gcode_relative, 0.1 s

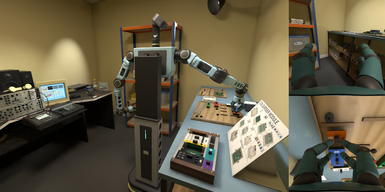R 330 -655 912, 25 0 -97, 1 100 1, 16, tips 19 -16 131, 19 16 131, -19 16 131, -19 -16 131. L 206 260 847, 83 -54 10, -55 -84 4, 112, tips 19 66 131, 19 -66 131, -19 -66 131, -19 66 131. Base. Camera -1104 -463 1401, 86 43 -28, 44 -90 -2

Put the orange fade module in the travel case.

T1 G91 G1 X0.1 Y-0.3 Z-1.0 A0.0 B0.0 C0.0 S16.6
